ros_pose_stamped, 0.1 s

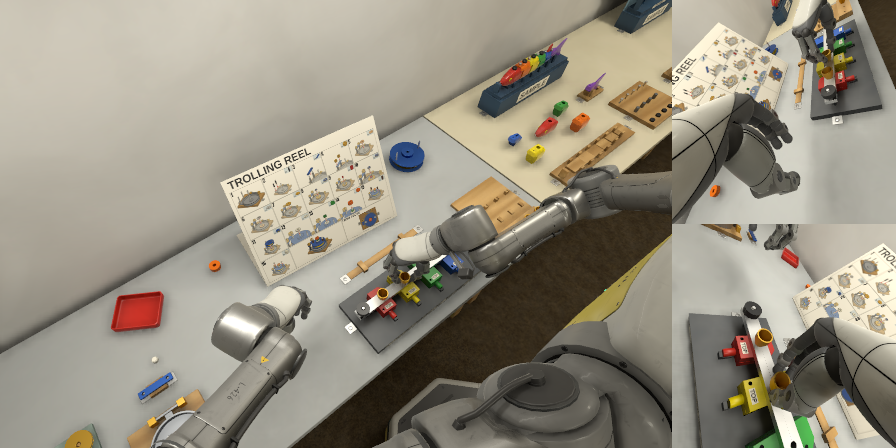R 436 9 75, 0 0 -100, 70 71 0, 19, tips 15 30 134, 26 66 136, 6 66 135, -11 47 60. L 475 297 131, 0 0 -100, -50 87 0, 40, tips 14 -22 134, 26 -78 136, 7 -79 135, -11 -43 71. Base. Camera 157 421 952, 47 -35 -81, -60 -80 -1
right_pose: {position: {x: 0.4358, y: 0.0092, z: 0.0745}, orientation: {x: -0.379, y: -0.925, z: 0.002, w: 0.001}}
right_gripper: {position: 0.0190}
right_thumb: {thumb_x: 0.0153, thumb_y: 0.0305, thumb_z: 0.1340}
right_index: {index_x: 0.0258, index_y: 0.0655, index_z: 0.1358}
right_middle: {middle_x: 0.0063, middle_y: 0.0660, middle_z: 0.1352}
right_ring: {ring_x: -0.0110, ring_y: 0.0468, ring_z: 0.0604}
left_pose: {position: {x: 0.4745, y: 0.2974, z: 0.1309}, orientation: {x: 0.259, y: -0.966, z: 0.002, w: 0.000}}
left_gripper: {position: 0.0401}
left_thumb: {thumb_x: 0.0140, thumb_y: -0.0224, thumb_z: 0.1339}
left_index: {index_x: 0.0259, index_y: -0.0783, index_z: 0.1357}
left_middle: {middle_x: 0.0070, middle_y: -0.0791, middle_z: 0.1348}
left_ring: {ring_x: -0.0111, ring_y: -0.0434, ring_z: 0.0708}
base: {forward: 0.0000, left: 0.0000, turn_left: 0.000}

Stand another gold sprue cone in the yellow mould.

right_pose: {position: {x: 0.4359, y: 0.0094, z: 0.0745}, orientation: {x: -0.379, y: -0.925, z: 0.001, w: 0.001}}
right_gripper: {position: 0.0201}
right_thumb: {thumb_x: 0.0154, thumb_y: 0.0302, thumb_z: 0.1340}
right_index: {index_x: 0.0258, index_y: 0.0662, index_z: 0.1361}
right_middle: {middle_x: 0.0063, middle_y: 0.0669, middle_z: 0.1352}
right_ring: {ring_x: -0.0110, ring_y: 0.0461, ring_z: 0.0605}
left_pose: {position: {x: 0.4745, y: 0.2975, z: 0.1309}, orientation: {x: 0.259, y: -0.966, z: 0.002, w: 0.000}}
left_gripper: {position: 0.0404}
left_thumb: {thumb_x: 0.0137, thumb_y: -0.0223, thumb_z: 0.1338}
left_index: {index_x: 0.0256, index_y: -0.0788, index_z: 0.1357}
left_middle: {middle_x: 0.0069, middle_y: -0.0792, middle_z: 0.1348}
left_ring: {ring_x: -0.0111, ring_y: -0.0438, ring_z: 0.0705}
base: {forward: 0.0002, left: 0.0002, turn_left: 0.000}
